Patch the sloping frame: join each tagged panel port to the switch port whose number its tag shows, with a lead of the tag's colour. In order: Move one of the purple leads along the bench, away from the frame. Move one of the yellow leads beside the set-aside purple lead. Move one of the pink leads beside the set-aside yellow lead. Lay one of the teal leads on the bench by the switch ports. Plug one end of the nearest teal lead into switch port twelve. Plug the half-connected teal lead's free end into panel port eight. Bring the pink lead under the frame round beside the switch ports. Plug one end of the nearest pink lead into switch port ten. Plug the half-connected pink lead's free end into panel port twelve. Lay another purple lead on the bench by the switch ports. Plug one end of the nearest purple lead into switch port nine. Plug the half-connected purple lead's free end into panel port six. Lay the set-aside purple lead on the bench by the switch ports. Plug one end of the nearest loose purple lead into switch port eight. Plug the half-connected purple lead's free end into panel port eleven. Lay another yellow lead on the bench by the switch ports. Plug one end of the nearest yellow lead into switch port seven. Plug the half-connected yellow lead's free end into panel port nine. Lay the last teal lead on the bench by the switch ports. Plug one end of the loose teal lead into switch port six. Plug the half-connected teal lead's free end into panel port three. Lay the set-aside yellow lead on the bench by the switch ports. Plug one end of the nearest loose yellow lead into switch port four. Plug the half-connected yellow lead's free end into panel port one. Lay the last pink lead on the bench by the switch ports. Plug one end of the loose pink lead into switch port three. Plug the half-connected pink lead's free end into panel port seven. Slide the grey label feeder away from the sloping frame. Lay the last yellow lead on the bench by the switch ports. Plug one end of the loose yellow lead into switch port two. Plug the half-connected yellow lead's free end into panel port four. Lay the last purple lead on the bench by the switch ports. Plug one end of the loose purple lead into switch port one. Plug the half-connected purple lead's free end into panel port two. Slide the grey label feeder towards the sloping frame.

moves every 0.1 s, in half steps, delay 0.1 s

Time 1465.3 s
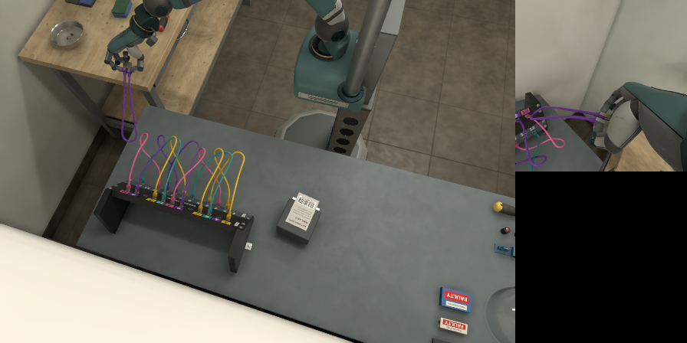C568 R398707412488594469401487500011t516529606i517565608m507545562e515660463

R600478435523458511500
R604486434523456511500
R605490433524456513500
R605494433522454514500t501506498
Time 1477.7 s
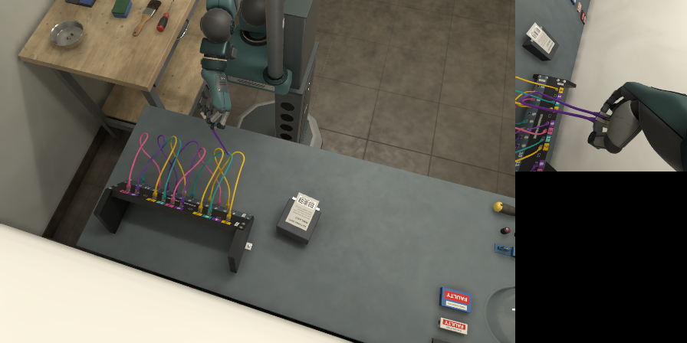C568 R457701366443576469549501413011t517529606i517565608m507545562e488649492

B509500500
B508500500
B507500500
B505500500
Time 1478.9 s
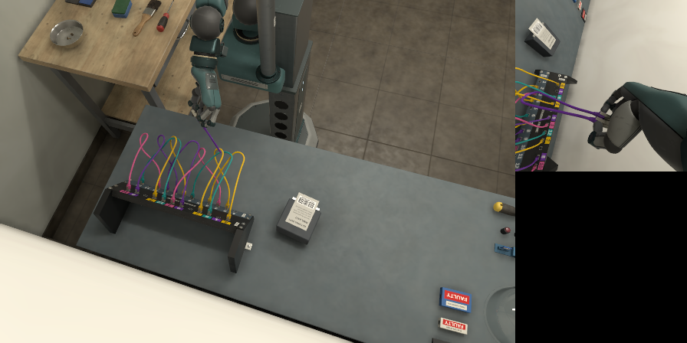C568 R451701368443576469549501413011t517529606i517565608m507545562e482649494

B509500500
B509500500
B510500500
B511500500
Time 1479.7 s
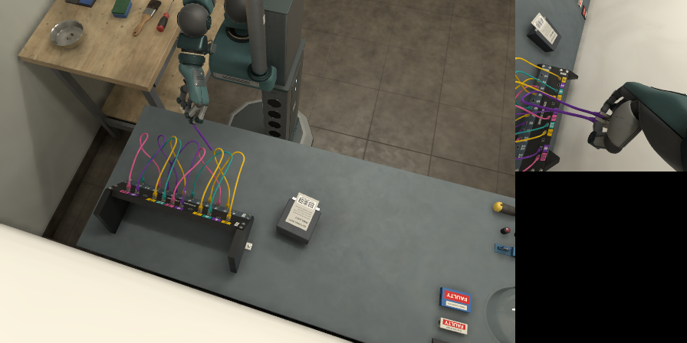C568 R443701371443576469549501413011t517529606i517565608m507545562e474649497

B508500500
B507500499
B505500500
B503500500
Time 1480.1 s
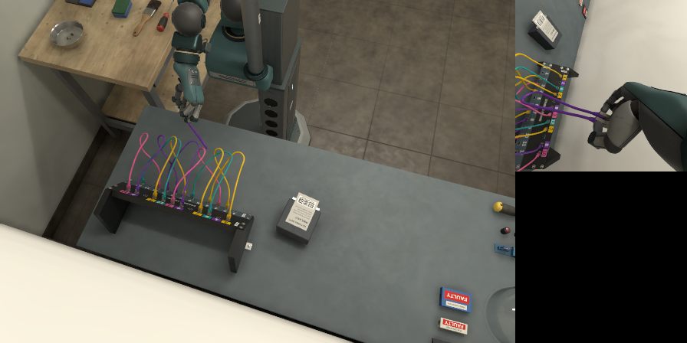C568 R440701371443576469549501413011t517529606i517565608m507545562e471649498

B502500500
hold
B502500500
B503500500
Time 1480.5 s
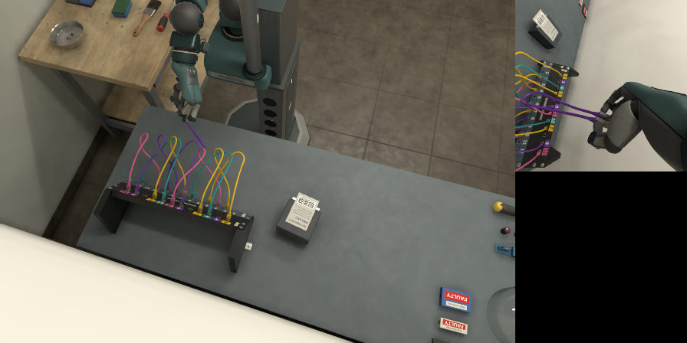C568 R439701372443576469549501413011t517529606i517565608m507545562e470649498

B505500500
B507500500
B509500500
B509500500
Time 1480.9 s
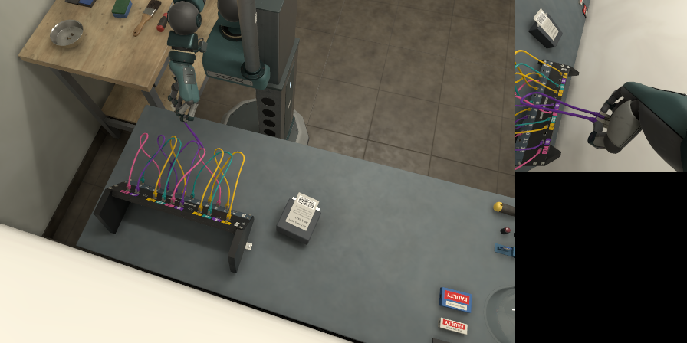C568 R437701372443576469549501413011t517529606i517565608m507545562e468649499

B510500500
B510500500
B511500499
B510500499
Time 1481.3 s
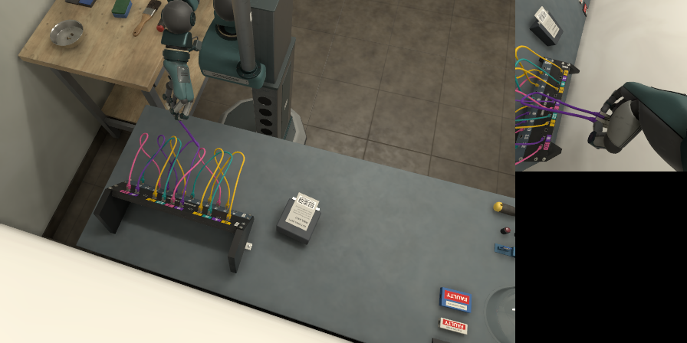C568 R433701374443576469549501413011t517529606i517565608m507545562e464649500

B510500500
B508500500
B507500500
B506500500
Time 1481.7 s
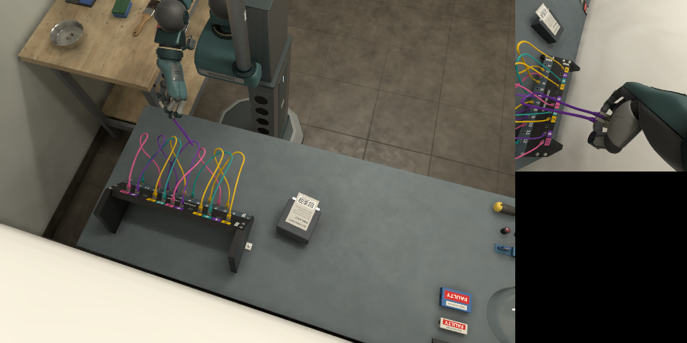C568 R429701375443576469549501413011t517529606i517565608m507545562e460649501

B505500500
hold
hold
hold
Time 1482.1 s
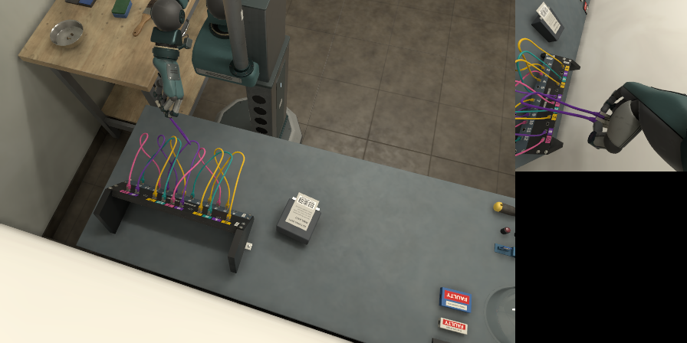C568 R427701376443576469549501413011t517529606i517565608m507545562e459649502

hold
hold
hold
B500500502
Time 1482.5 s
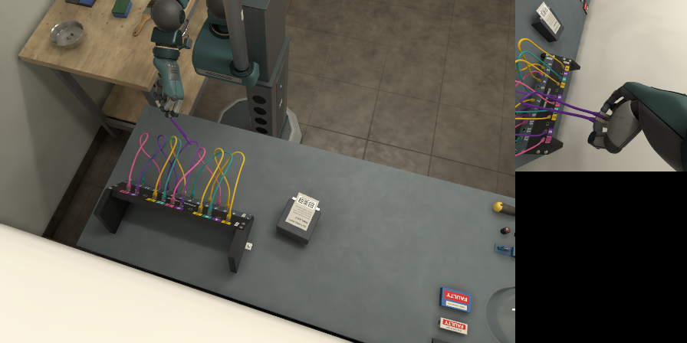C568 R427701376443576469549501413011t517529606i517565608m507545562e459649502

Rt499506498 B500500510
B500500523
R502500499 B500500538
Rt500506498 B500500550
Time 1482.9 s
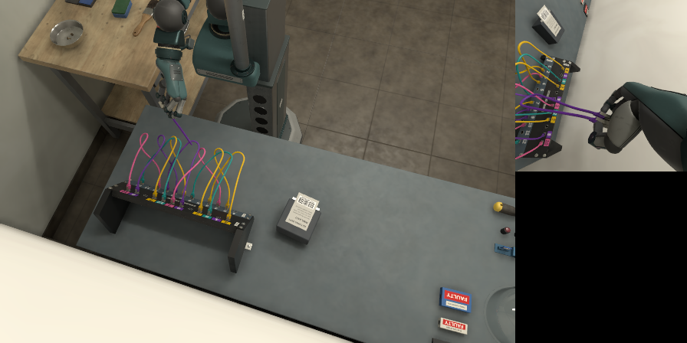C568 R431701374444576467551501414011t517529606i517565608m507545562e459649501

R502500499 B500500560
Rt501506498 B500500568
R503500501 B500500575
B500500578
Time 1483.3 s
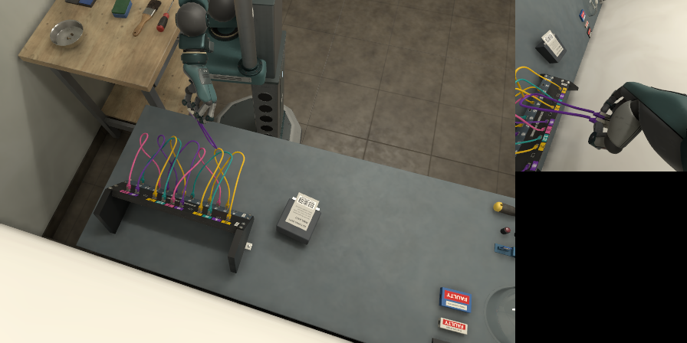C568 R449701370449576460563501422011t516529606i517565608m507545562e459649499

B500500579
B500500577
B500500573
B500500566
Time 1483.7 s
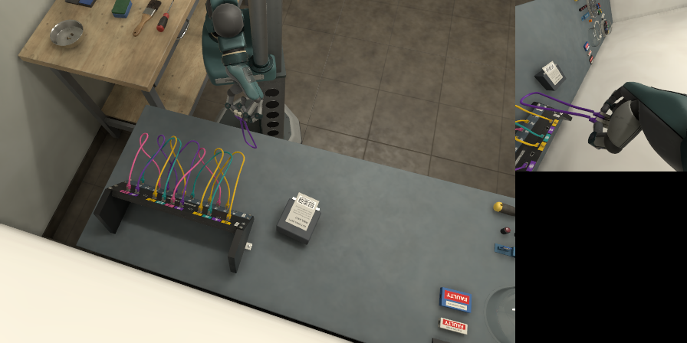C568 R483701368461576448580501441011t517529606i517565608m507545562e460649495

B500500557
B500500546
R498498501 B500500533
B500500519
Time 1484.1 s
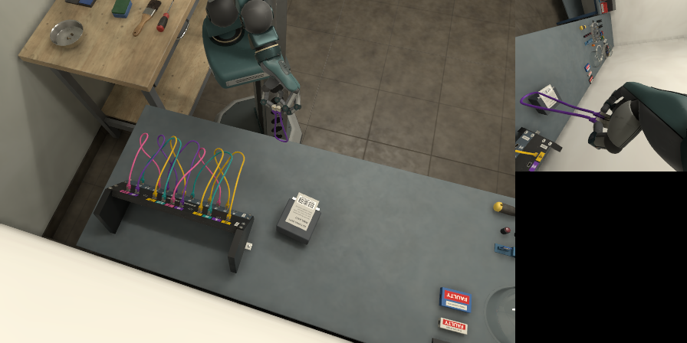C568 R504701371469576443589501454011t517529606i517565608m507545562e461649493

hold
R497500499
hold
R500500500
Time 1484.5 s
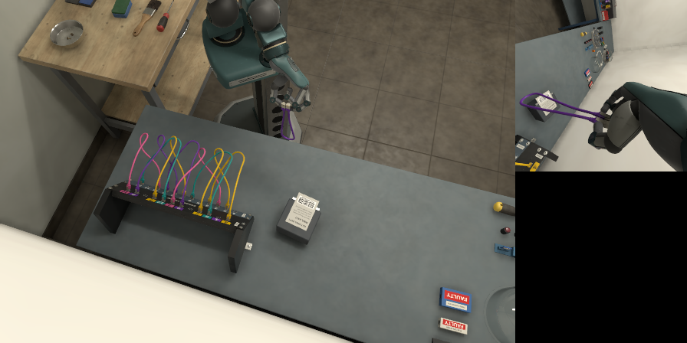C568 R510701372472576441591501458011t517529606i517565608m507545562e462649493

hold
hold
hold
R502514499
R504532500
